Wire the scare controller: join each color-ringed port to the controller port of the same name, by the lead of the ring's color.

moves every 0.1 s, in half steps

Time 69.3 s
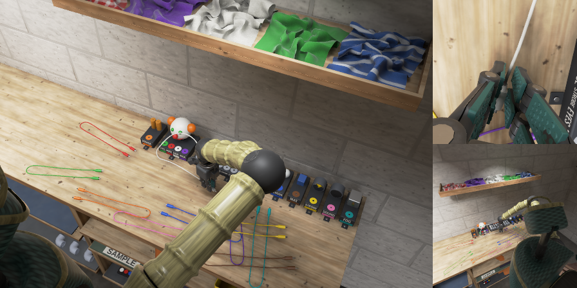C548 R486839495501600505567496575012e526705408

R469402497532530495500
R458404506533534496500
R452414517534536498500
R447426530534536500500
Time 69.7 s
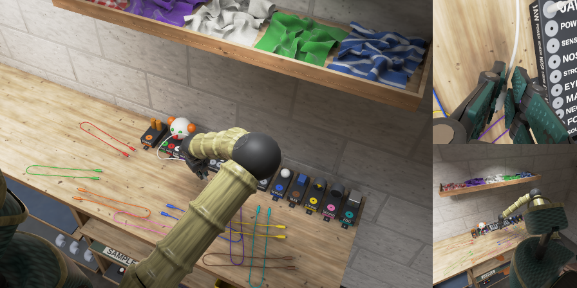C548 R477817497509594531584476549012e515678404

R444436539534536503500e451448509
R440446547534536506500
R438456554536538509500
R437468559539538509500
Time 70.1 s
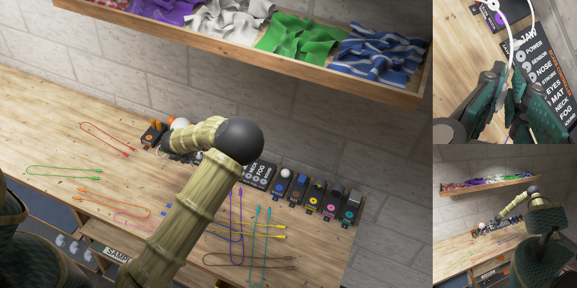C548 R465807506516586549593471521012e508675407

R441480564540534508500
R449490563544530506500
R456498563547528503500
R463506556548524502500
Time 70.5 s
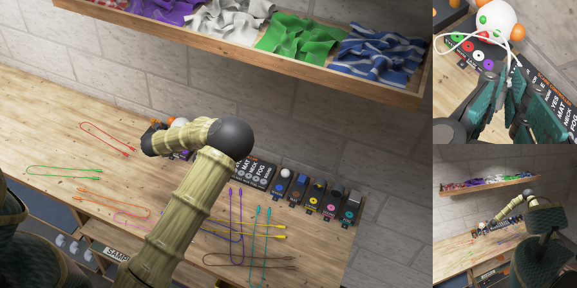C548 R454804520526568568596474489012e504685417

R468512552550520500500
R477518548552518501500
R484522544554514499500
R491526539554512499500
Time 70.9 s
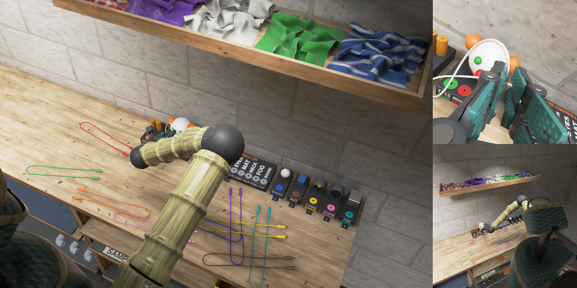C548 R448807531536539585593483468012e500704428

R495530535553512498500
R503540532551510499500
R507554528547508500500e461604537
R511566522531504500500e465592529
